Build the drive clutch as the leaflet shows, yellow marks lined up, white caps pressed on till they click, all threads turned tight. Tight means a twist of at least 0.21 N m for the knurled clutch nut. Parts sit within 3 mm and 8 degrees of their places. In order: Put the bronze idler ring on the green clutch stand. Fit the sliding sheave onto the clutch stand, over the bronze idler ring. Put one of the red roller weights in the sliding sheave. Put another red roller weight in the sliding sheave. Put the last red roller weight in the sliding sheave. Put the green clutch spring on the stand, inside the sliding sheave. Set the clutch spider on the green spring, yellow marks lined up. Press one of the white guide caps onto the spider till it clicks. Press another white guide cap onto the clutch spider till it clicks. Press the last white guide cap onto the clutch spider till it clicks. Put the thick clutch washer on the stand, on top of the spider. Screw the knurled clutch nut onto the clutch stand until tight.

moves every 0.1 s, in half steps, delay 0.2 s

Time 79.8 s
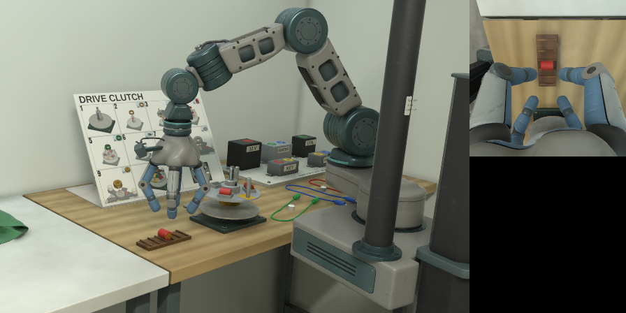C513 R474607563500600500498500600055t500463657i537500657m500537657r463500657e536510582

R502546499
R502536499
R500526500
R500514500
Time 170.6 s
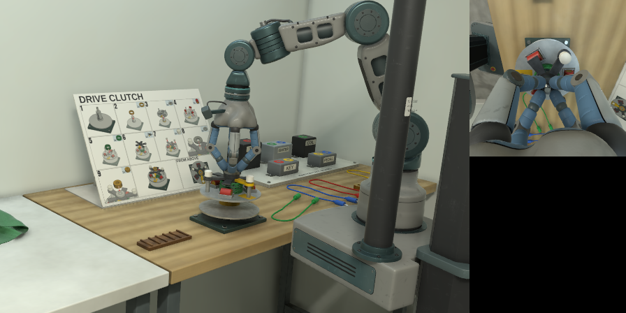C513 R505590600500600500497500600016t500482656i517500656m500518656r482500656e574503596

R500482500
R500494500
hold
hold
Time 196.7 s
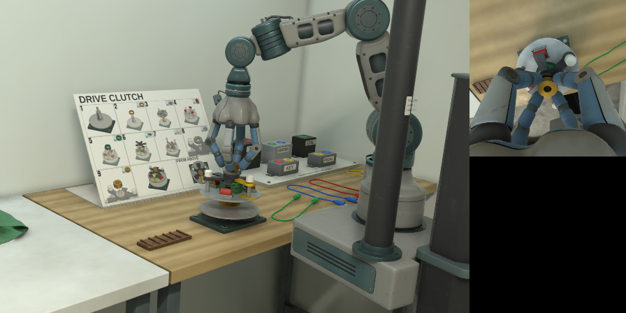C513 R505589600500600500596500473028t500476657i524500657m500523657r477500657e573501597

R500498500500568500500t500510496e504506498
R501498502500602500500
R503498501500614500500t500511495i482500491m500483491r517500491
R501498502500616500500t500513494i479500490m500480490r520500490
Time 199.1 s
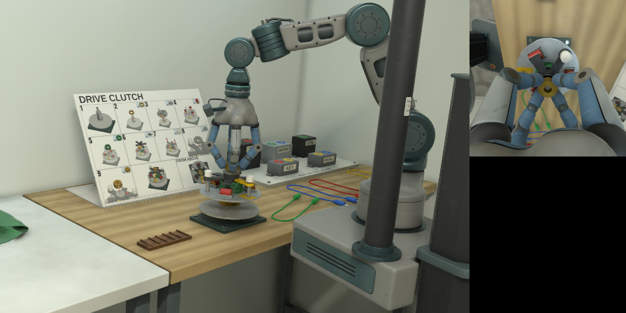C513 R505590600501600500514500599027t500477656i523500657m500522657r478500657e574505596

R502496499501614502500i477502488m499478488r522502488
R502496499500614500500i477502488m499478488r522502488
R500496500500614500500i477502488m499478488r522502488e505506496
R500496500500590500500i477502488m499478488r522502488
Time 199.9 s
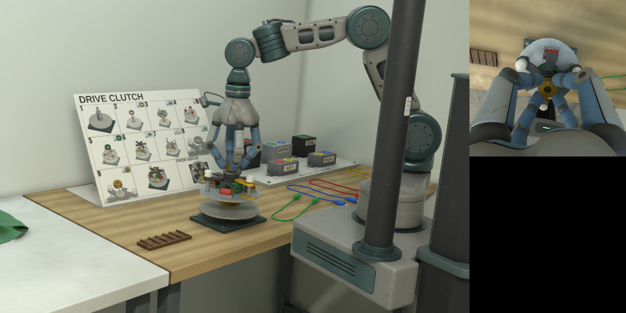C513 R505590600500600500598500519027t500477657i523500657m500522657r478500657e575506595

Ri484502493m499485493r515502493
Ri484502493m499485493r515502493
R500494500i484503492m499485492r515503492
R502492499i484503492m499485492r515503492
Ri484503492m499485492r515503492
Rt500512494i481503491m499483491r517503491
Rt500514493i479503489m499480490r520503490
Rt500515493i477503488m499478489r522503489
Rt500511495i482502492m499483492r517502492
R500494500t500504499i494501498m500494498r506501498
R500496500500492500500t500499500i501500500m500501500r499500500
R500496500500454500500t500497500i503500500m500503500r497500500
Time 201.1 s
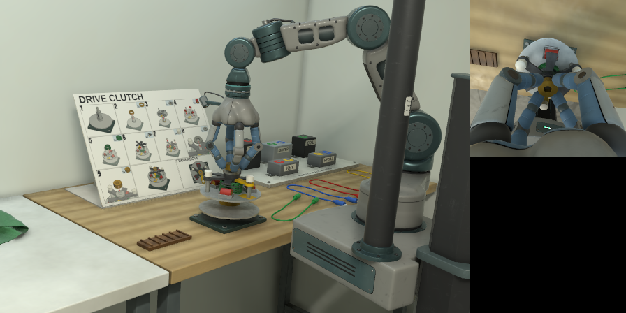C513 R505590600500600500598500518027t500476657i524500657m500522657r477500657e575506595

R502498499500412500500
R502500499500390500500
R500500500500386500500t500499500
R500500500500386500500
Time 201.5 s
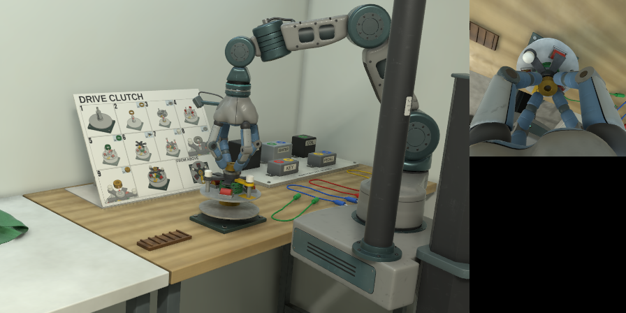C513 R505589600500600500582500557033t500474657i527500657m500525657r475500657e575505595

R500500500500386500500i501500500m500501500r499500500e500502500
R500500500500386500500r498500500
R500500500500386500500
R500500500500386500500m500501500
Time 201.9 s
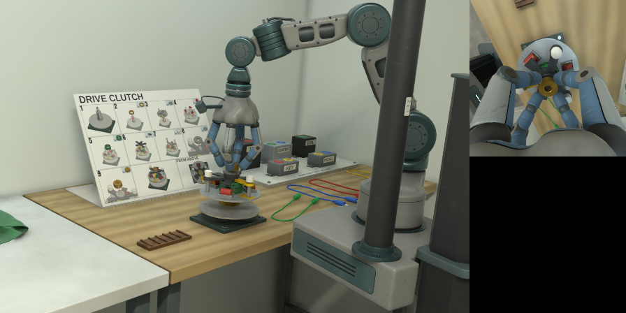C513 R505589600500600500503500600035t500473657i527500657m500526657r474500657e575504596

R500502500499386498500m500501500
R500500500502386499500t500499500r499500500
R500500500500386500500m500501500
R502498499500386500500m500501500
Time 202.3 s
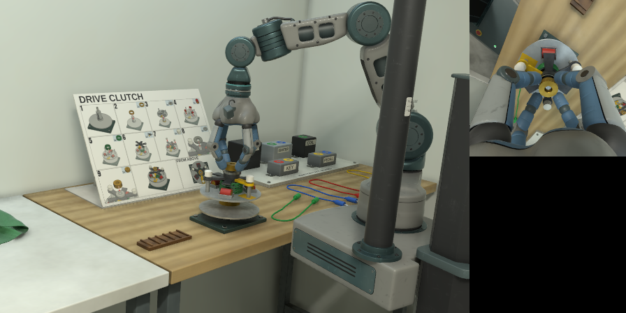C513 R505589600500600500428500570036t500473657i528500657m500527657r472500657e574503596

R501500502500386500500i501500500
R500500500500386500500e499504498
R500500500500386500500
R500500500500386500500
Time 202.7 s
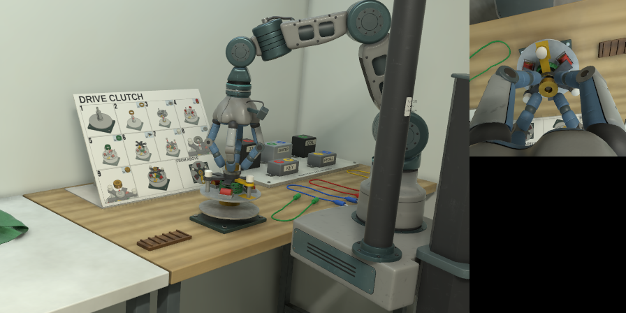C513 R505589600500600500400500505037t500472657i528500657m500528657r472500657e574503596

R498500501500386500500
R499500498502386499500
R502498499501388502500
R500500500500388500500
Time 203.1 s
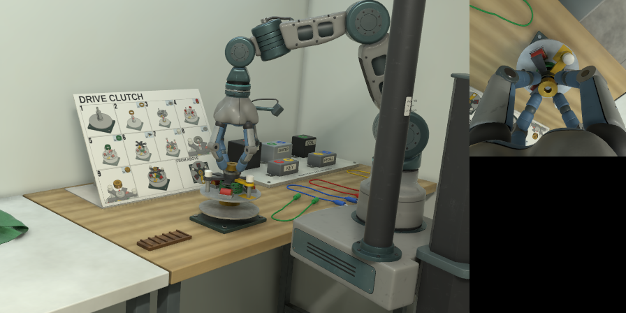C513 R505589600500600500437500423037t500472657i529500658m500528657r472500657e574502596

R500500500500386500500
R500500500500386500500
R500500500500386500500
R500500500500386500500e501506497
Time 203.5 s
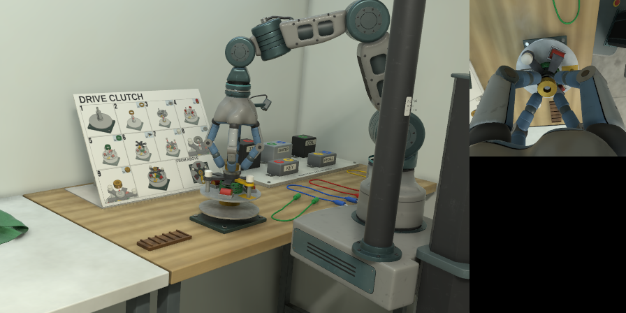C513 R505589600500600500503500400037t500472657i529500658m500528657r472500657e574502597

R500500500500386500500
R502498499501386502500
R500500500501394502500
R500500500500432500500
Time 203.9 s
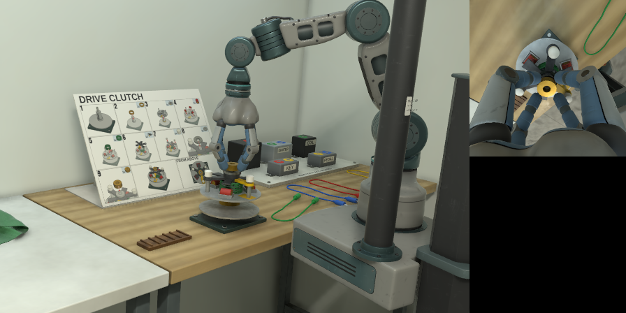C513 R506589600500600500576499435037t500472657i529500658m500528657r472500657e574502597

R500500500500474500500
hold
R500500500t500504500i495500500m500496500r504500500
hold
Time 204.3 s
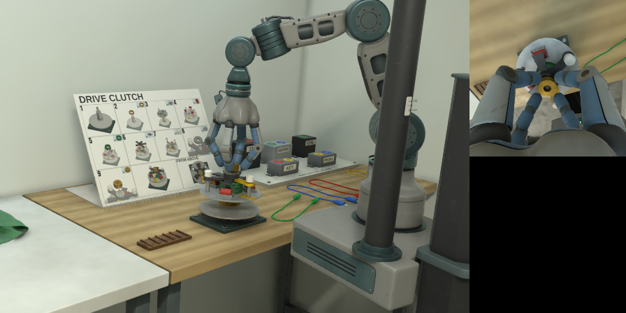C513 R505589600500600500595500470037t500472657i529500658m500528657r472500657e574502597

Ri495500500m500496500r504500500
Rt500499500i495500500m500496500r505500500
Ri500500499m500495500
Rt500501500i497500499m500499500r501500500
Rt500508498i488500495m500491496r510500496
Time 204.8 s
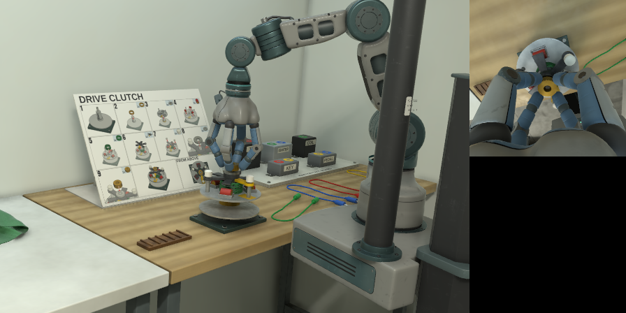C513 R505589600500600500595500470031t500474657i525500658m500524658r476500658e574502597

Rt500512495i481500491m500484491r517500491
R500500500500506500500m500483491r517500491
R500500500500546500500m500484492
R500498500500588500500
R500498500500610500500t500511495i482500491m500484492r517500491
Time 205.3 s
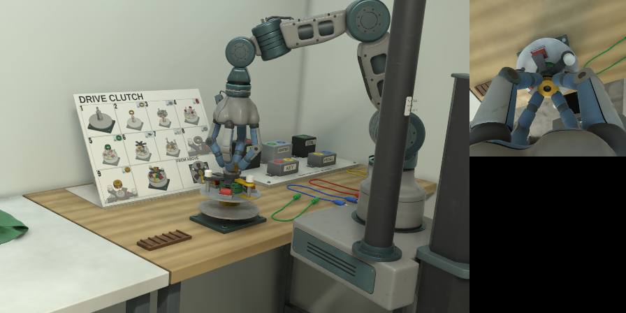C513 R505589600500600500594500465028t500475657i523500657m500522657r477500657e574502597

R500498500500614500500t500513495i479500490m500482491r520500490
R501498502500616500500t500514493i477500488m500479489r522500488
R501498502500616500500t500515493i476500487m500478488r523500488e501508497
R501498502500614500500
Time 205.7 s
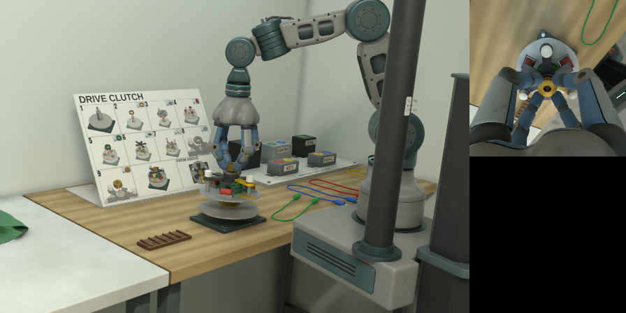C513 R505589600500600500542500409027t500476657i523500657m500522657r477500657e574502597

R503498501500614500500
R503498501500616500500
R503498501500616500500
R503498501500614500500
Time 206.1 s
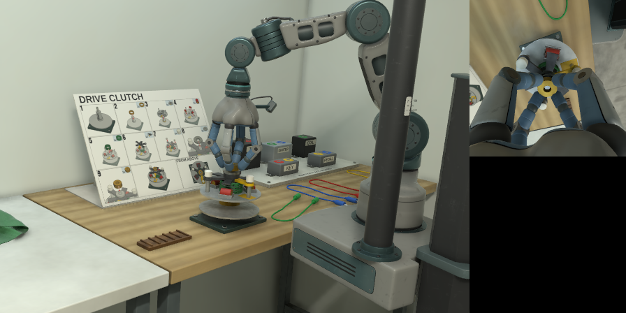C513 R505590600500600500461500408027t500476656i523500657m500522657r477500657e574503596

R503498501499614498500
R504498500499614498500
R504498500500614500500
R504498500500616500500e505506497
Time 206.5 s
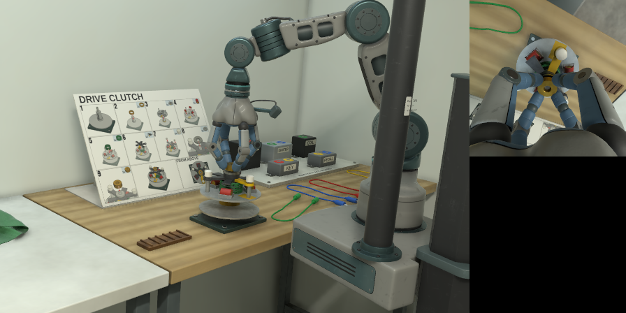C513 R505590600500600500406500467027t500476656i523500657m500522657r477500657e574503596

R504496500500616500500
R504496498500614500500
R504498498500614500500
R504496498500614500500
